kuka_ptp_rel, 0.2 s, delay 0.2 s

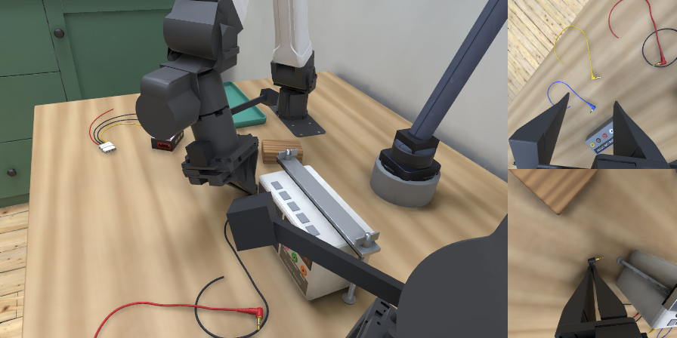R joints 42 20 108 52 72 1, 245 -60 815, -21 24 -95, -62 72 32, 6. L joints -12 -21 130 50 84 115, 346 301 909, 37 -3 -93, -76 -59 -28, 75. Camera 422 384 1175, -31 -76 -57, -94 35 5

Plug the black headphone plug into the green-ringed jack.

R: PTP_REL {A1 -0.40, A2 5.89, A3 -10.56, A4 3.85, A5 -2.16, A6 -6.65}
R: GRIP(0.0)
